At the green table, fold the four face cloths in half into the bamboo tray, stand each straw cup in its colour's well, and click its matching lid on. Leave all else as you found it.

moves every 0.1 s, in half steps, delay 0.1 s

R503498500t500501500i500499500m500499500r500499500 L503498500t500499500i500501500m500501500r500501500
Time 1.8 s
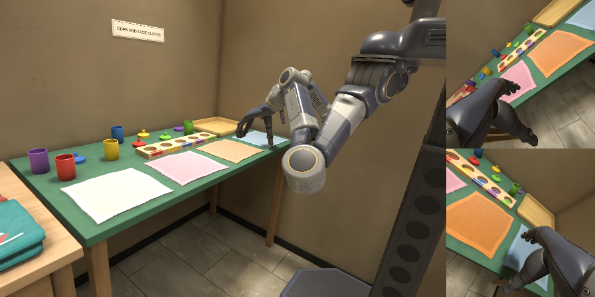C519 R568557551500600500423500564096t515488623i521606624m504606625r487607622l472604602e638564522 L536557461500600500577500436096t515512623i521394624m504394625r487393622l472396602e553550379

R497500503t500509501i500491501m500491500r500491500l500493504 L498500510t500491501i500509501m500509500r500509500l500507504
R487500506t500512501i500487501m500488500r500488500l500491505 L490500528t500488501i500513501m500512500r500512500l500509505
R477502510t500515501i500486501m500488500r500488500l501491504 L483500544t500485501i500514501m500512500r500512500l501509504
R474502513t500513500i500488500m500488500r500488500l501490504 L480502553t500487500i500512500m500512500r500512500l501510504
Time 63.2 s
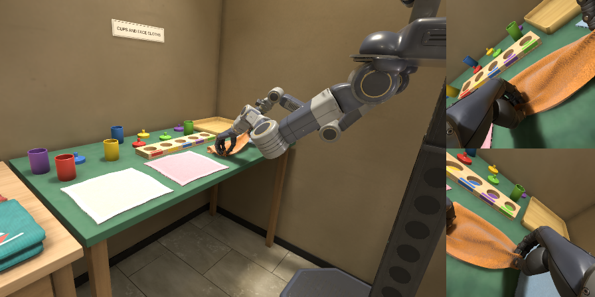C519 R540578563494600500424495564005t515536624i521556625m504556626r487550622l472552609e631560523 L513596525501600505581502441001t516456620i520440623m504439623r487437622l473436610e542547428

Lt501489496i500510498m500504500r500504500l500504500
Lt500494498i500508498m501503500r500503500
Lt500498500i500506499m500502500r500503500l500503500
Lt499500501i500505499m500502500r500503500l500503500
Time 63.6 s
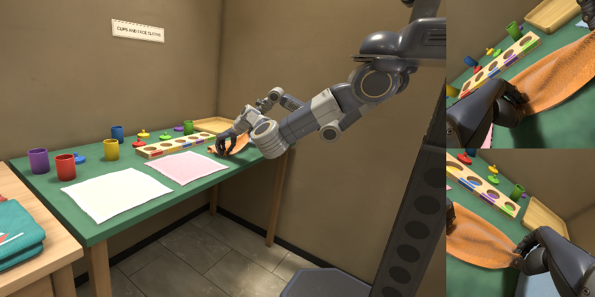C519 R540577563494600500424495564005t515536624i521556625m504556626r487550622l472552609e631560523 L514595525501600505581502441002t517457621i521441624m504440624r487442622l472440609e542547428

L500498500t500492497i499509497m500504499
L500496500t502478490i499516494m501508497
Lt503473485i499519492m501509496
Lt503474486r500501500l500501500
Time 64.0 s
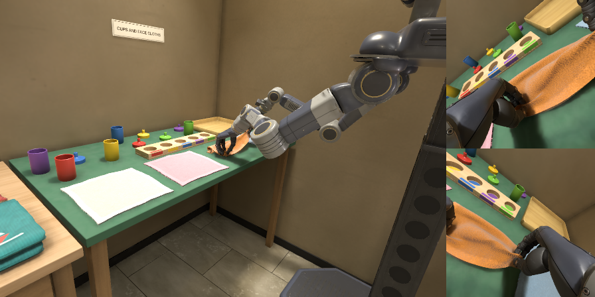C519 R540578563494600500424495564005t515536624i521556625m504556626r487550622l472552609e631560523 L513595525501600505581502441001t517458621i521442625m504441624r487445622l472443609e542547428

Lt502475487i498518493r500502500
L501498499t502477488i497517493m500508497l500502500
Lt501479490i497517494
Lt501481491i499516494r500501500
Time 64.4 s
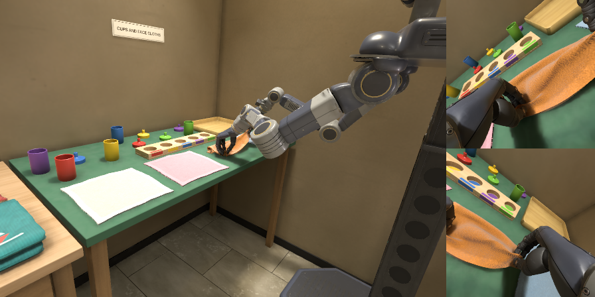C519 R540578563494600500424495564005t515536624i521556625m504556626r487550622l472552609e631560523 L513595525501600505581502441000t516457621i521442625m504442624r487446622l472444609e542547428

Lt502483493i500515495m500507498l500501500
Lt501485494i500513495m500506498r500501500
Lt500487495i499512496m500506498r500501500l500501500
Lt500489496i499511496m500505498r500502500l500501500
Lt500492497i499509497
Lt500493498m501504499
Lt499494498i499508498
hold
Lt499495499i499507498
L501500499t499496499m500503499l501501500
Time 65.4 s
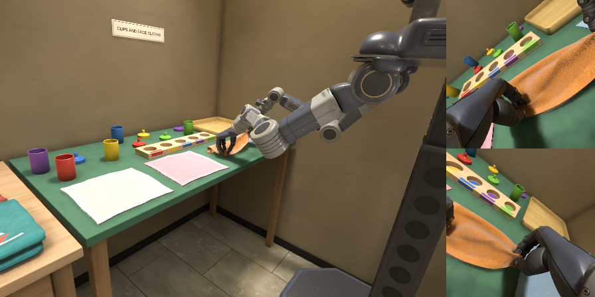C519 R540578563494600500424495564005t515536624i521556625m504556626r487550622l472552609e631560523 L513595525501600505581502441002t517459623i521443626m504443626r487449622l473447609e542547428

Lt499497499i500505498
Lt499498500
Lt499499500i500504499m500502499
Lt499500500
Lt499500500r500501500
Lt499500500i500503499l500501500
L497492497500502500500t499500500
L495484494500504500500
